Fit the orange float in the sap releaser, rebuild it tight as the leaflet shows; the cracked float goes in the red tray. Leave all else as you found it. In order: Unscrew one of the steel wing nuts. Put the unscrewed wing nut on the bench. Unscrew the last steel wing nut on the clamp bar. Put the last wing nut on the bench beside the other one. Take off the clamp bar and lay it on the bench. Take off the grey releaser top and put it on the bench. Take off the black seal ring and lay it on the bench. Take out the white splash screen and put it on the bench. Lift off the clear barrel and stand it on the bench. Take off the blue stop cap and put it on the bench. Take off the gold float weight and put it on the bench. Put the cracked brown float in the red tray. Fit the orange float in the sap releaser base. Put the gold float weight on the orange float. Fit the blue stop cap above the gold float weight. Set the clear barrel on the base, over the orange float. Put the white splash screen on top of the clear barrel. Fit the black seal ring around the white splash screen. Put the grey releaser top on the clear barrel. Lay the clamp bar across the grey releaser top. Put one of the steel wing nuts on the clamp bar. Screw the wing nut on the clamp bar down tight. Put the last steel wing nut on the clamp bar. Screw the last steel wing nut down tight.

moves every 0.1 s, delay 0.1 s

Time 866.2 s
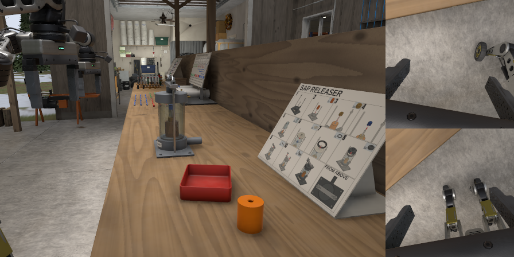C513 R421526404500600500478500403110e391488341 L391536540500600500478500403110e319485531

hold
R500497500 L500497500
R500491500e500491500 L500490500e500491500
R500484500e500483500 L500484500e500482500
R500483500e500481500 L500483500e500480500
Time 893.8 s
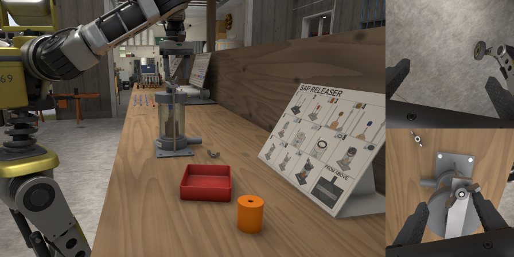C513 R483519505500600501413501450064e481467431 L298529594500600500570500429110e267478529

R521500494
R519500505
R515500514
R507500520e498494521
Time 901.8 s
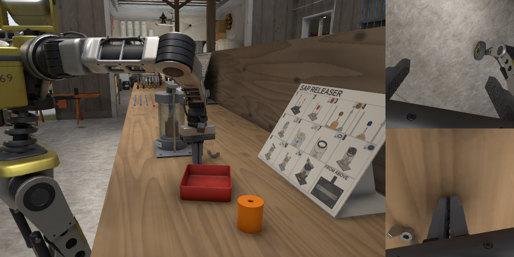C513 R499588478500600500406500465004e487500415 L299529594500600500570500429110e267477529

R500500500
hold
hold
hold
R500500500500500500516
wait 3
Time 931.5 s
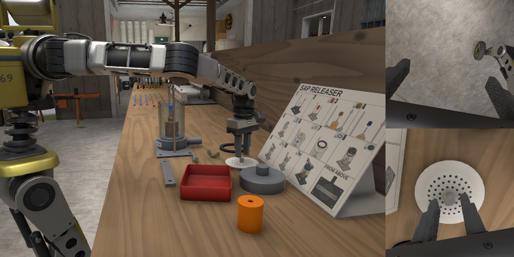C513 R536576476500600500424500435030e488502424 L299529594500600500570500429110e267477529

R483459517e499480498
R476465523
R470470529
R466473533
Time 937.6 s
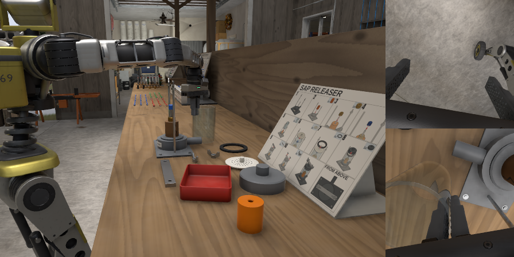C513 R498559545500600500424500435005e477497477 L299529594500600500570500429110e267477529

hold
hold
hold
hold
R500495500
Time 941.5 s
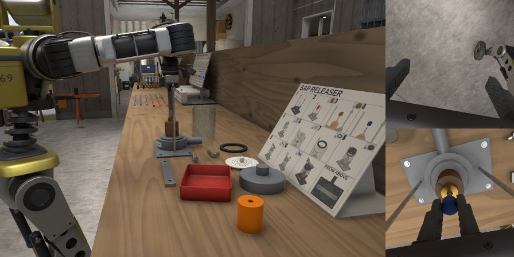C513 R475549524500600499518499402021e487489453 L299529594500600500570500429110e267478529

R501469500
R503461500
R512464502
R524475504
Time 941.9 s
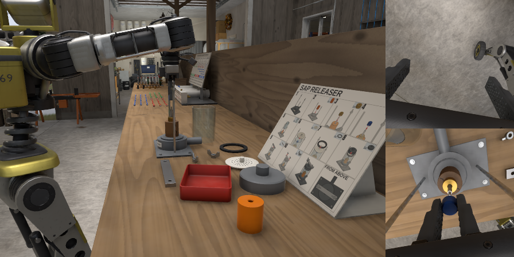C513 R476535524500600501518501402021e486483452 L299529594500600500570500429110e267477529

R533490500
R537504491
R534514478
R526519464e507509466
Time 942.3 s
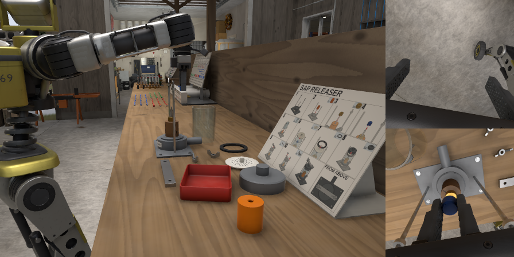C513 R490532522499600500518500402021e487485448 L299529594500600500570500429110e267477529

R521521457e505508457
R519522455
R519523455
R519523455
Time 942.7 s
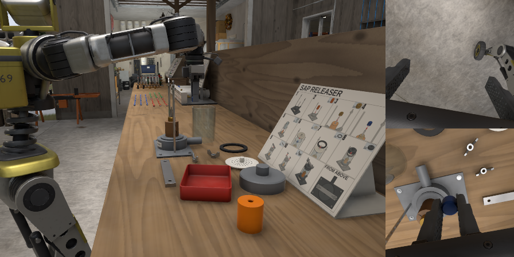C513 R500542503500600501518501402021e488490429 L299529594500600500570500429110e267478529

R519522455
R519522455
R519524457
R519525458
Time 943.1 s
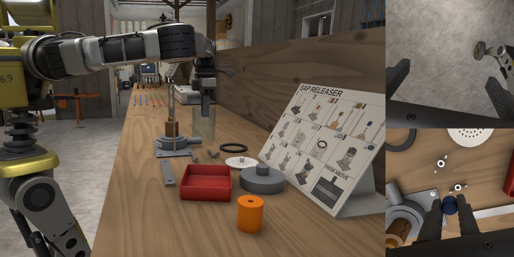C513 R508552484500600501518501402021e486495413 L299529594500600500570500429110e267478529

R516529464
R512534472
R508540482e497508493
R505546490e501507501
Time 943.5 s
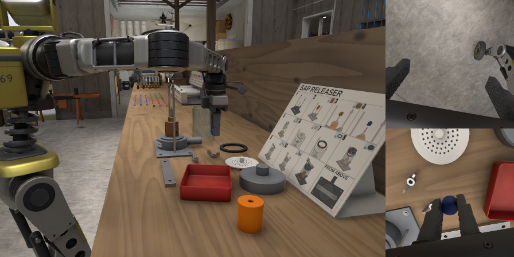C513 R515566469499600500518501402021e483500405 L299529594500600500570500429110e267478529

R502546496
R500542499
R500532500
R500521500
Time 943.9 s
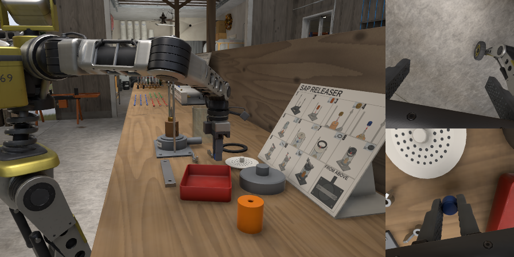C513 R516585467499600500518500402021e484504409 L299529594500600500570500429110e267477529

R500510500
R500503500
hold
hold
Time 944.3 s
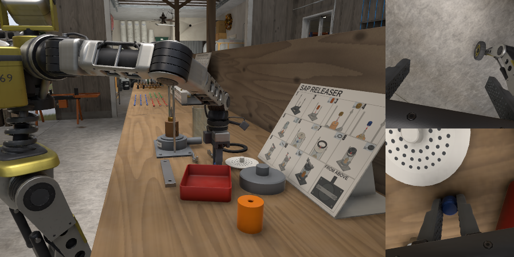C513 R516589467500600500518500402021e484505409 L298529594500600500570500429110e267477529

R500501500500500500516
hold
hold
hold
R500498500
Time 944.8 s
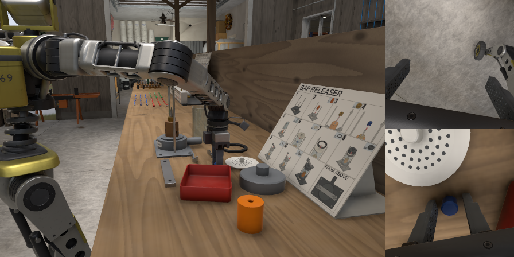C513 R516589467500600500518500402037e484505409 L299529594500600500570500429110e267477529

R500489500
R500477501
R499462502
R498453503
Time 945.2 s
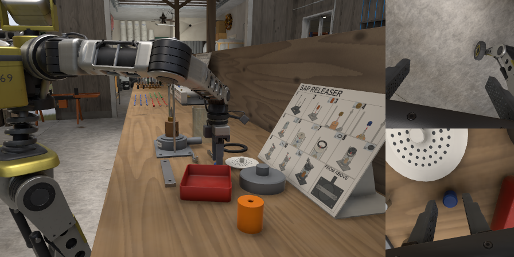C513 R515579468500600501518501402037e483502407 L299529594500600500570500429110e267477529

R497452507
R494456514
R491460522e505488513
R488464528499500500515e507486519
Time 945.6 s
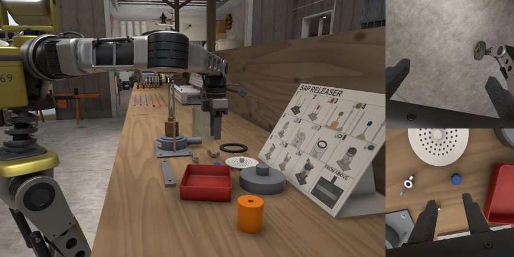C513 R513559474500600501518501402037e484498408 L299529594500600500570500429110e267477529

R485470535e508487524
R482474541e509488531
R481476545e508487535
R481477546
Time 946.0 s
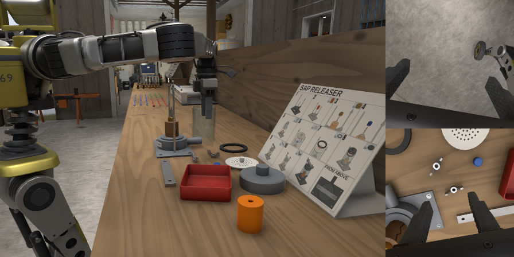C513 R505547491500600500518500402052e487492421 L299529594500600500570500429110e267477529

R480478546
R480478546
R480478546
R479478545
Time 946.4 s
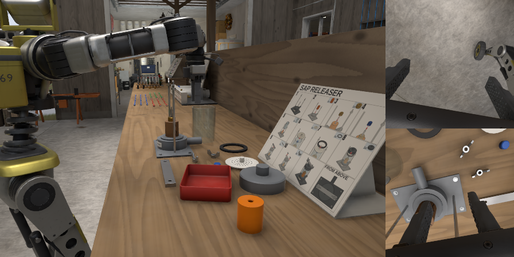C513 R496537511500600500518500402052e488487440 L299529594500600500570500429110e267477529

R476479541
R472483533
R465492517e494489515
R462503503e498495502
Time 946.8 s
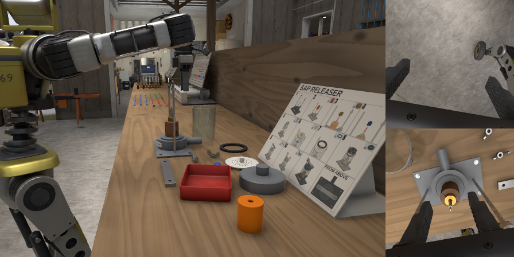C513 R484530525500600500518500402052e485482453 L299529594500600500570500429110e267477529

R471520497e502506498
R483535497e504514498
R493547499e504518500
R498550500
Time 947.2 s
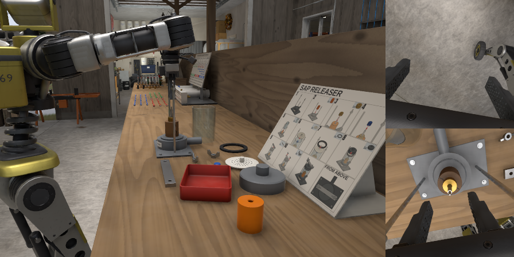C513 R475544524500600500518500402052e486487453 L299529594500600500570500429110e267477529

R500542500
R500531500
R500521500
R500513500
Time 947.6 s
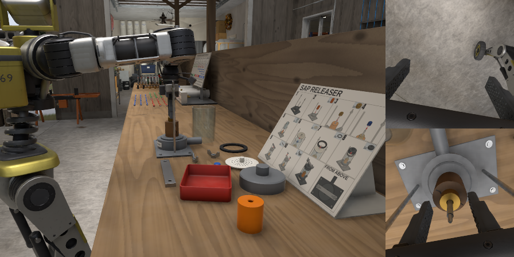C513 R475559524500600500518500402052e487493453 L299529594500600500570500429110e267477529

R500506500
hold
hold
R500500500500500500460
R500500500500500500460
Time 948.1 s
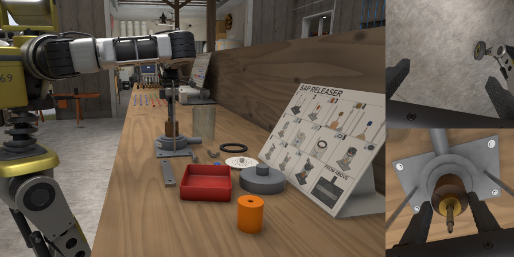C513 R475560524500600500518500402052e487494453 L299529594500600500570500429110e267477529

R500500500500500500460
R500500500500500500490
R500497500500500500490
R500489500500500500490
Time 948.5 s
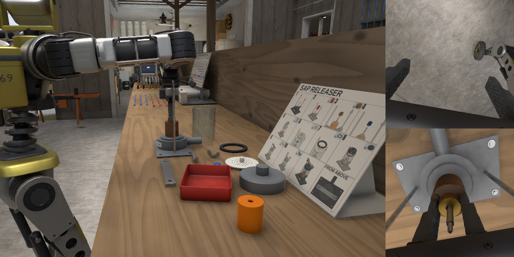C513 R475560524500600500518500402029e487494453 L299529594500600500570500429110e267477529

R500478500
R500467500
R501463499
R505472499500502500500
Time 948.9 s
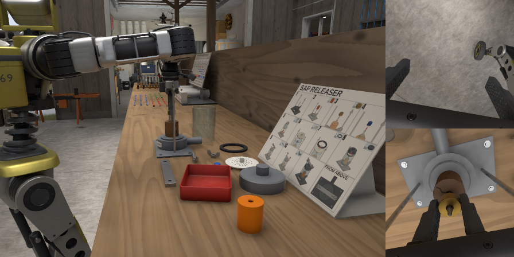C513 R475549524500600500518500402029e487489452 L299529594500600500570500429110e267477529

R512486497500505500500
R524502495500510500500
R534514493500514500500
R541521491500517500500
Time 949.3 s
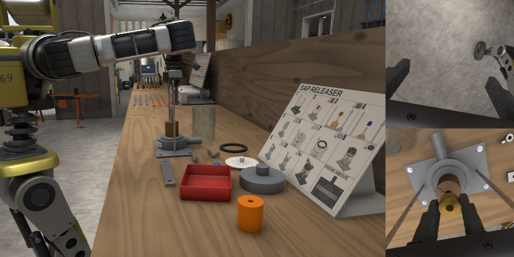C513 R482546522500600500507500400029e487489450 L299529594500600500570500429110e267477529

R544522491500518500500
R543523491500518500500
R540526491500517500500e501509498
R533531493501514499500
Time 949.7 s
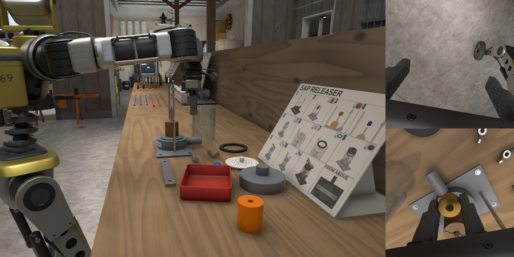C513 R501556518499600500480500402029e488494448 L299529594500600500570500429110e267477529

R524536496500510499500
R514544497500506499500
R506547499
R502545500500501500500
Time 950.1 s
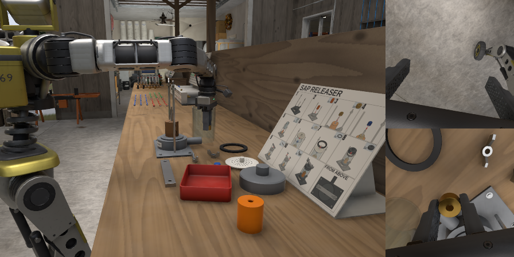C513 R510573516500600500467500406029e488503450 L299529594500600500570500429110e267477529

R500538500
R499527500
R499516501
R500506501
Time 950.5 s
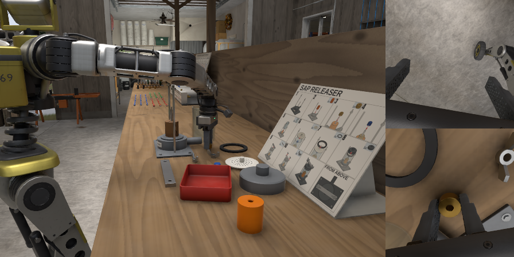C513 R510588516500600500466500406029e487509453 L299529594500600500570500429110e267477529

hold
hold
R500500499500500500516
hold
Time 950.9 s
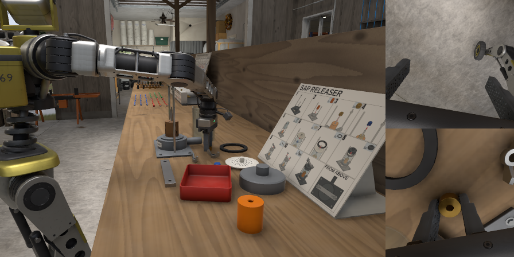C513 R510589516500600500467500406040e487509453 L299529594500600500570500429110e267477529

hold
hold
hold
R500494500
R500484500
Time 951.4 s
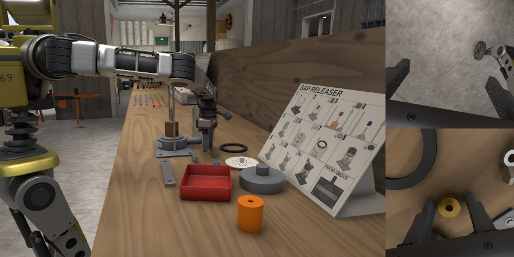C513 R511588516500600500467500406045e487509452 L299529594500600500570500429110e267477529

R498471501500499500500
R494459502500497500500
R487455503500494500500
R479456504500492500531
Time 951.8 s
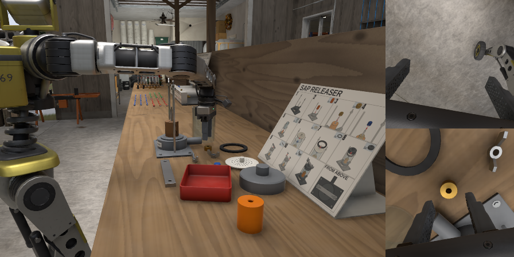C513 R508572517500600500471500404045e488501449 L299529594500600500570500429110e267477529

R471460506500488500500
R464464507500485500500e499478498
R459466509500483501500
R457467510499482501500
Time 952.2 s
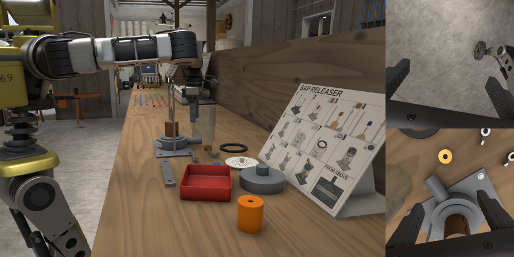C513 R493555520500600501492501400076e488492448 L299529594500600500570500429110e267478529

R459469509499483500500
R463472508500484500500
R472484505500488501500
R483500503500493501500
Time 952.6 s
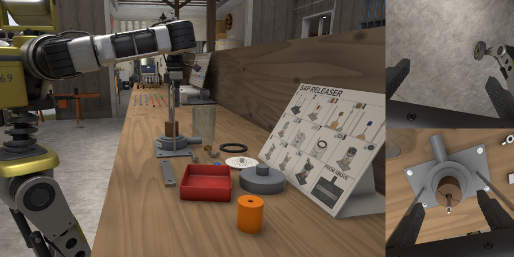C513 R477544523500600500515500401076e487487451 L298529594500600500570500429110e267477529

R492520502
R498537501500499500500
R500541500
R500535500
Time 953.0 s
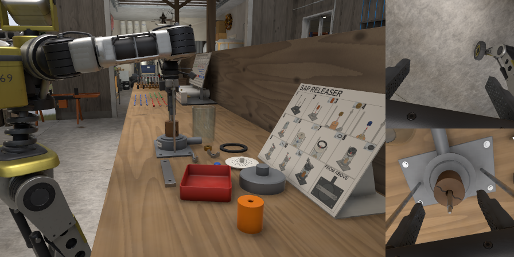C513 R475557524500600500518500402076e487493453 L299529594500600500570500429110e267478529

R500525500
R500517500
R500509500
R500503500
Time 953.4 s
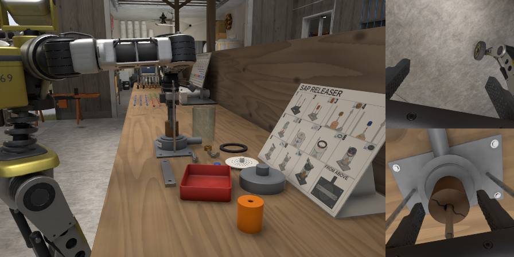C513 R475565524500600500518500402076e487497453 L299529594500600500570500429110e267478529

R500501500
hold
R500500500500500500460
R500500500500500500460
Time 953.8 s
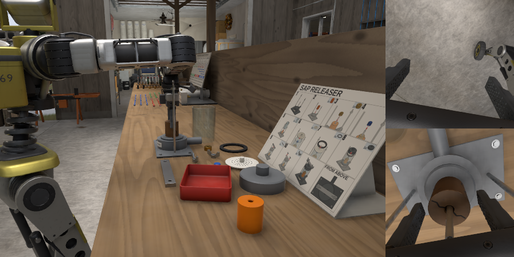C513 R475565524500600500518500402065e487497453 L299529594500600500570500429110e267478529

R500500500500500500460
R500500500500500500490
R500499500500500500490
R500493500500500500490
R500483500
